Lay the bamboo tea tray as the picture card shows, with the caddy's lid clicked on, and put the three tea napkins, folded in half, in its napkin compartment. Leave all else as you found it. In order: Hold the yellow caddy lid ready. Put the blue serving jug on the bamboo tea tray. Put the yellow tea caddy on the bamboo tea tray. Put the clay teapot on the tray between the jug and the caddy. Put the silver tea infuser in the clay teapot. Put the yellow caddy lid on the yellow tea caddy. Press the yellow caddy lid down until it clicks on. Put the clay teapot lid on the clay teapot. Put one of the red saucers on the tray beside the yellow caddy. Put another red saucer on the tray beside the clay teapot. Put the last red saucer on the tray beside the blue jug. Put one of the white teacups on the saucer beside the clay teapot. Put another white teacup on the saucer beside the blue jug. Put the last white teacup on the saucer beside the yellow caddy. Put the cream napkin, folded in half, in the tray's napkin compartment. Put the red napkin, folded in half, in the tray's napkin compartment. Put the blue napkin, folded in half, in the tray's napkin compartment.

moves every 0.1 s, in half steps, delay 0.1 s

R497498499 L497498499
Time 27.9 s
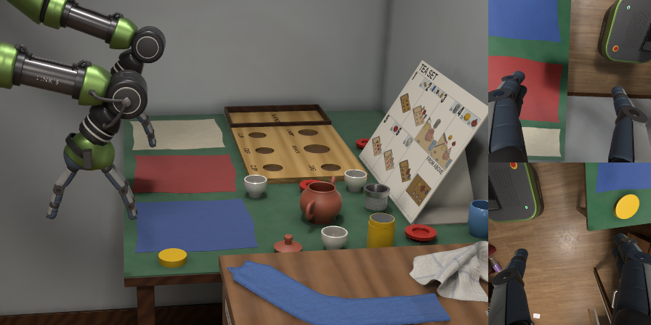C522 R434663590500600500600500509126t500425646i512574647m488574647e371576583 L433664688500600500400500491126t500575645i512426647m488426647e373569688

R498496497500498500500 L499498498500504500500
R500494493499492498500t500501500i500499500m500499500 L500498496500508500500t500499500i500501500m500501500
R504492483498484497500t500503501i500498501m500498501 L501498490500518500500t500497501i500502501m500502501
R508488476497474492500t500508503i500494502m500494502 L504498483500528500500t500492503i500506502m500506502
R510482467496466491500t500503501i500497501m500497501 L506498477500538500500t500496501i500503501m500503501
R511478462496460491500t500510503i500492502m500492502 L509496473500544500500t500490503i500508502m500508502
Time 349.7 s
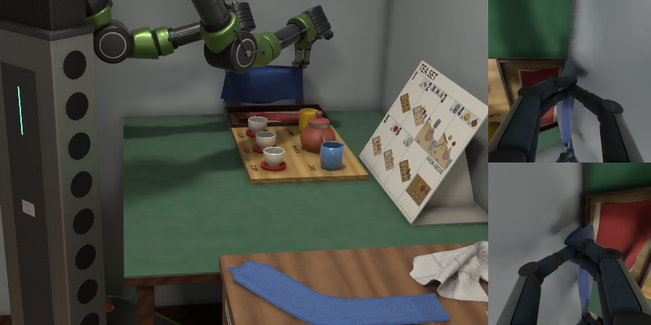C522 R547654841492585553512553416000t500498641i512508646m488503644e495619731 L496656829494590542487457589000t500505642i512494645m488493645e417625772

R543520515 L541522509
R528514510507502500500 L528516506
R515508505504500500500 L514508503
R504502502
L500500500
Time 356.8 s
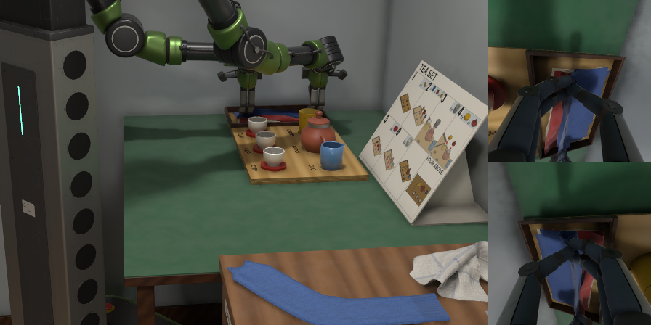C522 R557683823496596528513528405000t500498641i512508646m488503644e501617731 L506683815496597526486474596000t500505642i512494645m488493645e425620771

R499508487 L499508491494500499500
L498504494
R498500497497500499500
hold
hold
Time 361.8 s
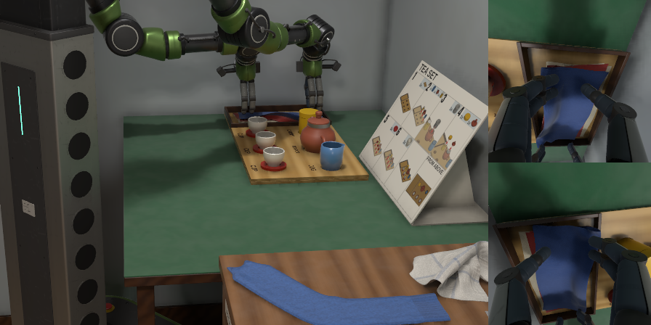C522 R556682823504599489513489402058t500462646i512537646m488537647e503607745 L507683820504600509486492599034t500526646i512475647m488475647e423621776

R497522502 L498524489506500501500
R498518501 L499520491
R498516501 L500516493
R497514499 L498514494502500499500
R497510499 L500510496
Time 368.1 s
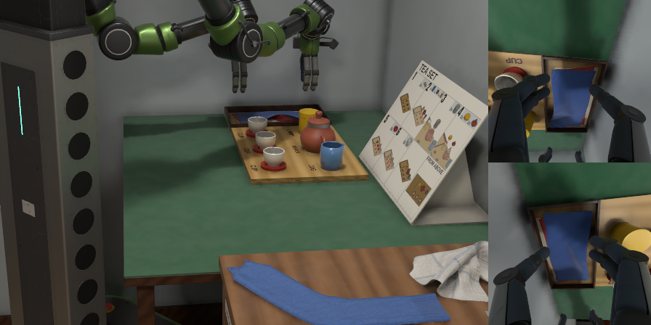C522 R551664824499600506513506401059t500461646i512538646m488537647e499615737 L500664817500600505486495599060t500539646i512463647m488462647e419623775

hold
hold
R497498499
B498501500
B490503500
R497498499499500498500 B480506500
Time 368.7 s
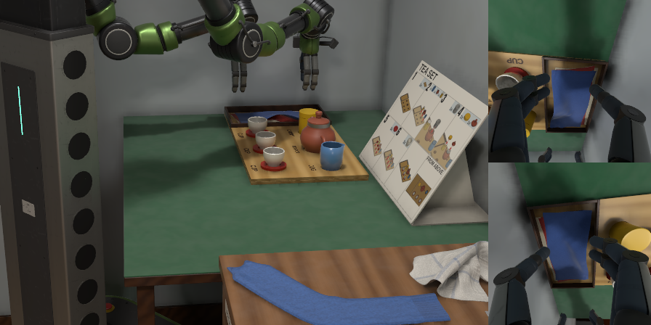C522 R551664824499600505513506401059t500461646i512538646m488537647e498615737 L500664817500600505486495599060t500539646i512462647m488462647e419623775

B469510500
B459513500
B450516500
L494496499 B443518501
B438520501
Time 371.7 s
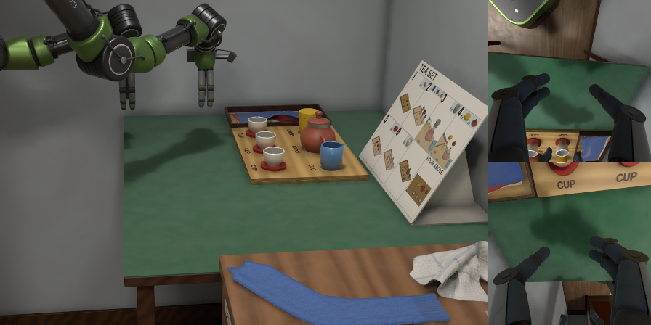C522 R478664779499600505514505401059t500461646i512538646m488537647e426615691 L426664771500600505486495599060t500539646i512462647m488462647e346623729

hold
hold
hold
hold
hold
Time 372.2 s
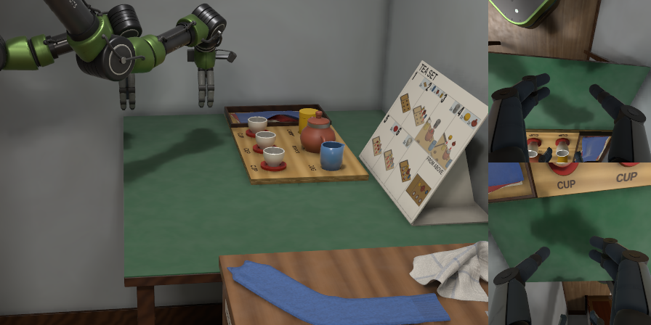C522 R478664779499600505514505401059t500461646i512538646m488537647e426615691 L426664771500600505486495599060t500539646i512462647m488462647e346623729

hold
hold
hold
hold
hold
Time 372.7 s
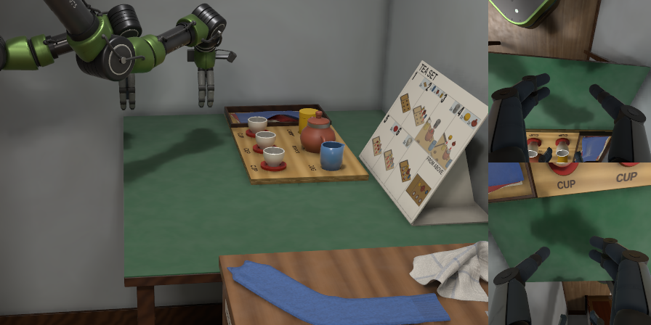C522 R478664779499600505514505401059t500461646i512538646m488537647e426615691 L426664771500600505486495599060t500539646i512462647m488462647e346623729

done
